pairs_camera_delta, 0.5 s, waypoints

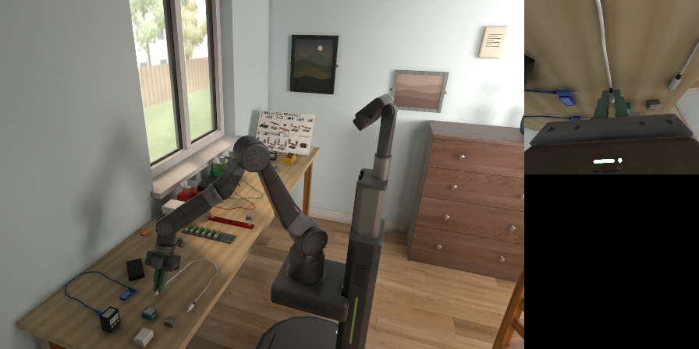R -353 389 1192, -15 99 1, 94 14 -32, 10. Base. Camera 870, 1 -92 -40

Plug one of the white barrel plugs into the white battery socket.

position x=+70 y=-186 z=-19 rotation rx=+6.7 ry=+13.7 rz=+11.1 grip=-10
